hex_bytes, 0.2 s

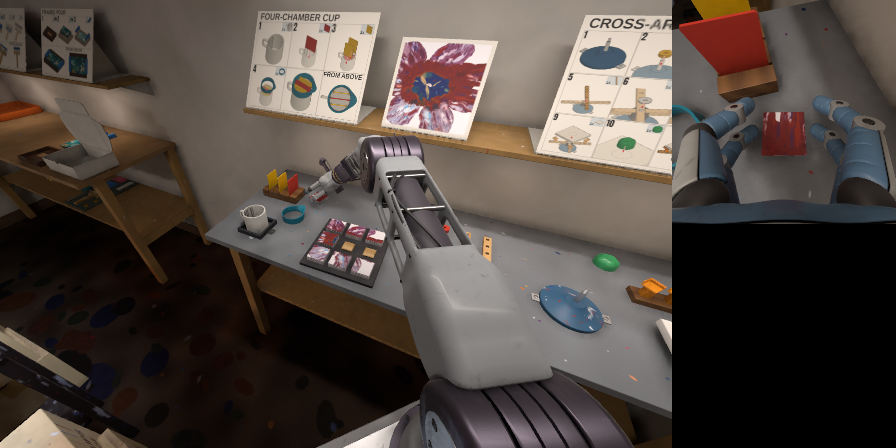R -78 589 909, -57 70 44, 62 1 78, 64, tips 18 -40 147, 18 40 146, -18 40 147, -18 -40 146. Base. Head -20 40. Camera 625, 0 64 77, 100 0 0

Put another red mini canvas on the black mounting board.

7E27FD81F80080080091C8008348008007CC8008007C3800800839800800800800800800
